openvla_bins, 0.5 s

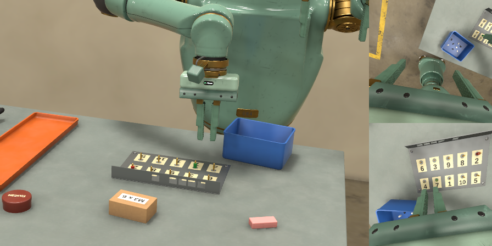R 45 21 1223, -4 97 24, -99 -7 12, 14. L 302 -183 1253, -6 93 35, -100 -7 3, 110. Camera 522, 6 -93 -35

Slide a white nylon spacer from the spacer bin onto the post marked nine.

146 120 135 116 68 92 32 128 128 128 128 128 128 255
